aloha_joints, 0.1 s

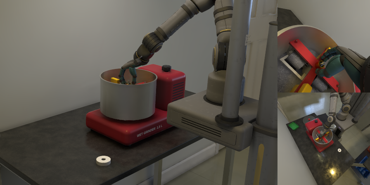R joints 50 35 70 131 76 -34 -86, 456 96 210, 0 0 -100, 100 6 0, 34, tips 13 17 104, 20 64 105, 6 64 105. Torso joints 586. Base. Camera -670 1234 731, 65 -69 -33, -72 -69 4
[0.880, 0.619, 1.230, 2.290, 1.330, -0.597, -1.504, 0.42, 0.013, 0.017, 0.104, 0.020, 0.064, 0.105, 0.006, 0.064, 0.105, 0.586, 0.000, 0.000, 0.000]

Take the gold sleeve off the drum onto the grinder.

[0.876, 0.622, 1.226, 2.292, 1.319, -0.599, -1.496, 0.50, 0.012, 0.013, 0.104, 0.020, 0.066, 0.105, 0.006, 0.066, 0.105, 0.586, 0.000, 0.000, 0.000]
